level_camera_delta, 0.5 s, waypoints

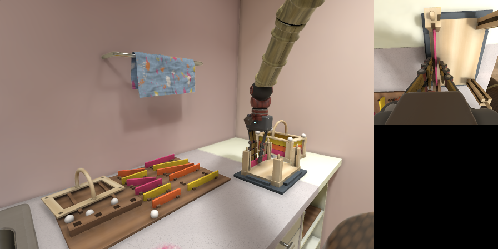R 291 287 786, -1 100 0, 68 1 -73, 18. Base. Camera 351, 0 18 98, 100 1 0

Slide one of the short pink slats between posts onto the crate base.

R453414482500500500500 B500500500
